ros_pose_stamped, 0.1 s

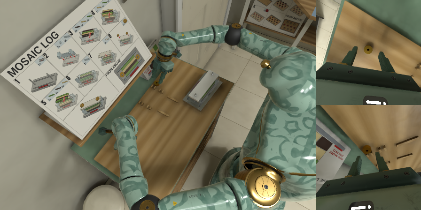R 659 -65 72, 11 39 -91, -97 26 -1, 41. L 594 296 72, 20 6 -98, 24 -97 -1, 62. Base. Camera 248 451 972, 32 -38 -87, -84 -54 -7
right_pose: {position: {x: 0.6591, y: -0.0647, z: 0.0724}, orientation: {x: -0.597, y: 0.775, z: 0.122, w: 0.168}}
right_gripper: {position: 0.0412}
left_pose: {position: {x: 0.5936, y: 0.2960, z: 0.0720}, orientation: {x: -0.987, y: -0.118, z: -0.104, w: 0.020}}
left_gripper: {position: 0.0623}
base: {forward: 0.0000, left: 0.0000, turn_left: 0.000}

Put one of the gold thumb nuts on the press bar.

right_pose: {position: {x: 0.6591, y: -0.0650, z: 0.0724}, orientation: {x: -0.598, y: 0.774, z: 0.122, w: 0.168}}
left_pose: {position: {x: 0.5944, y: 0.2983, z: 0.0716}, orientation: {x: -0.986, y: -0.125, z: -0.108, w: 0.021}}
base: {forward: 0.0000, left: -0.0001, turn_left: 0.000}
